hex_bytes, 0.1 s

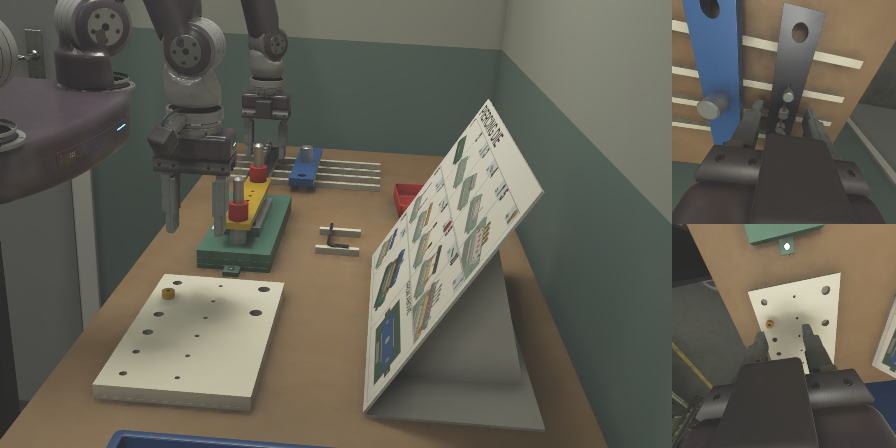R -162 361 912, 0 100 0, 100 0 -7, 51. L -124 436 1525, 0 100 -1, -100 0 7, 58. Base. Camera 482, 2 36 93, 100 -5 0

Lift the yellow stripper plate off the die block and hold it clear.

80080080080080080076785B7F76F1800800800623800800800
